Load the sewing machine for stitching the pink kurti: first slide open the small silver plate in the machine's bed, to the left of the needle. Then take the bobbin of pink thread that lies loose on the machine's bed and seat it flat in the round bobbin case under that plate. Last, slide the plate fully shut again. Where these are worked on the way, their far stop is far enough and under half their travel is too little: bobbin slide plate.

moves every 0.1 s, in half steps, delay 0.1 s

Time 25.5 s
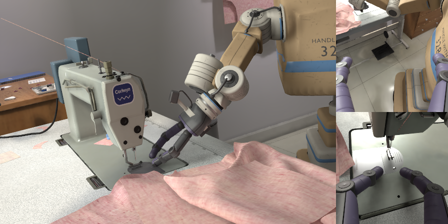C515 R481582466419558489482493598027t500477646i500520647e526561526 L644524507414549511510496599126t500575646i500426647e746525496

R493520513t500502501
hold
Rt500504500
Rt500505500
Rt500506500
R492510511506500499500t500492500i500512500
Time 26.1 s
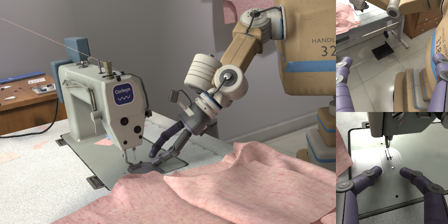C515 R481582466419558489482494598028t500476647i500520647e526562526 L644524507414549511510496599126t500575646i500426647e746524496

R491494514504498500500t500488500i500514500e493514513
R495482512500496500500t500486499e491518518
R501476506495494503500t500488499e493514517
R512474505491492505500t500497499e497514515
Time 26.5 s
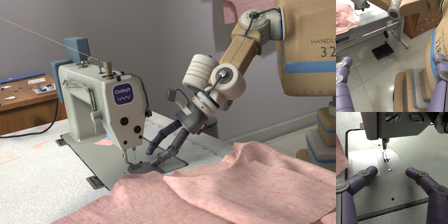C515 R480580467420558487480494598052t500464646i500533647e525565529 L644524507414550511510496599126t500575646i500426647e746525496

R520474503487490505500t500502500e497522520
R529472503482488505500e499528525
R539468505481486507500e502530526
R544468507481486507500t500501500e504526525
